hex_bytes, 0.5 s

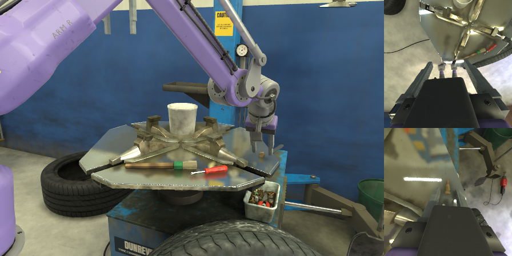R 225 294 778, 23 85 48, 91 0 -42, 38. L -218 -51 857, 0 100 0, 93 0 -37, 80. Camera 519, 1 28 96, 100 -2 0

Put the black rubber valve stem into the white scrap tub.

7E68048AA8347ED7DE866800800800800800800000
